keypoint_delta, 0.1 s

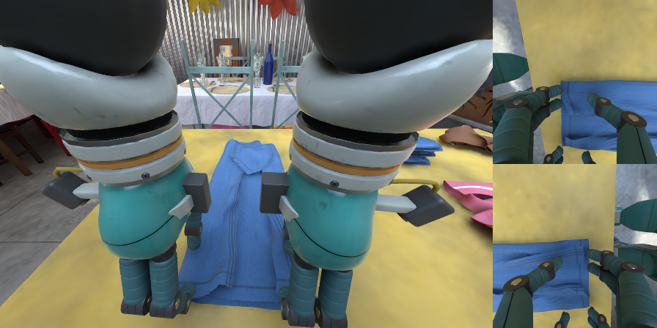R 55 209 88, -1 100 0, -6 0 -100, 36, tips 0 -27 145, 12 26 147, -12 26 146. L -73 210 95, 0 100 0, 7 0 100, 36, tips 0 27 145, 12 -26 147, -12 -26 146. Base. Head 0 35. Camera 1057, 0 57 82, 100 0 0

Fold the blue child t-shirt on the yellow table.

R500503497499501500499501500t500499500i500500500m500500500 L501504497499500496500500505t500499500i500501500m500500500 B500500500
